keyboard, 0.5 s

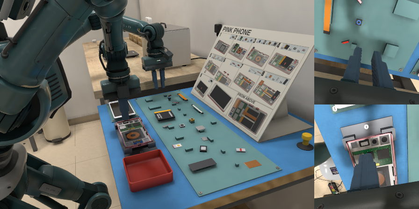R -129 326 676, 1 100 0, 95 -1 32, 0. L -18 317 915, 2 100 0, -94 2 -33, 18. Base. Camera 376, -3 40 92, 100 9 0

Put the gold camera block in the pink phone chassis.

R> d3 r3 s2 L> a1 w3
